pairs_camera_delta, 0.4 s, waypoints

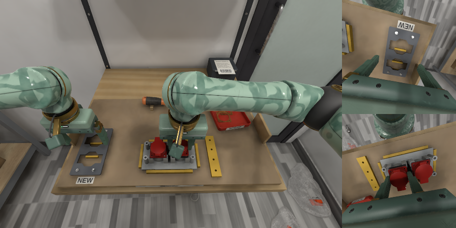R 27 92 457, -1 63 78, -100 0 -2, 44. L -255 80 471, -1 64 77, -100 0 -1, 104. Base. Head 0 50. Camera 500, 0 -64 -76

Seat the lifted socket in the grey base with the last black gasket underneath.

R: position x=+0 y=+16 z=+18 rotation rx=-1.0 ry=+0.3 rz=-0.7 grip=-10 | L: position x=+0 y=-1 z=+1 rotation rx=-0.1 ry=+0.1 rz=-0.6 | base forward=+0 left=-1 turn_left=+0.0
